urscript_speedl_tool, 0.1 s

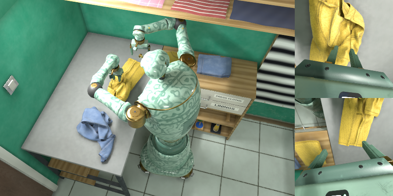R -81 1295 1208, -1 100 0, -99 -1 11, 110. L -261 1433 1087, 1 100 -1, -93 1 38, 36. Base. Camera 1501, -2 84 54, 100 2 0

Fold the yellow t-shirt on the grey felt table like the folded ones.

speedl(in_tool([0.000, 0.000, 0.000, 0.00, 0.00, 0.00]), a=5) # right
rq_move(0) # right
speedl(in_tool([-0.008, 0.005, -0.003, 0.00, 0.00, 0.00]), a=5) # left
rq_move(171) # left
set_base([0.000, 0.000, 0.00])
